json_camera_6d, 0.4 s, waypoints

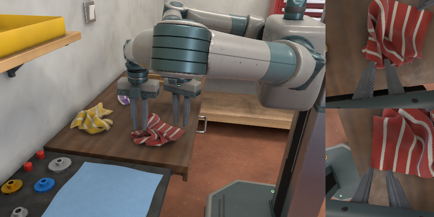R 68 48 996, 0 90 45, -82 -26 51, 30. L -79 59 913, 0 90 44, 98 9 -18, 22. Base. Camera 1333, 1 -89 -45
{"right": {"position": [0.068, 0.048, 0.996], "rotation": [-0.570, 0.364, -0.736, -0.821, -0.257, 0.509], "gripper": 0.030}, "left": {"position": [-0.079, 0.059, 0.913], "rotation": [0.206, -0.432, 0.878, 0.979, 0.094, -0.184], "gripper": 0.022}, "base": [0.000, 0.000, 0.000]}

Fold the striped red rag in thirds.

{"right": {"position": [0.067, 0.069, 1.005], "rotation": [-0.570, 0.361, -0.738, -0.821, -0.256, 0.509], "gripper": 0.030}, "left": {"position": [-0.078, 0.085, 0.925], "rotation": [0.206, -0.432, 0.878, 0.979, 0.094, -0.183], "gripper": 0.022}, "base": [0.000, 0.000, 0.000]}
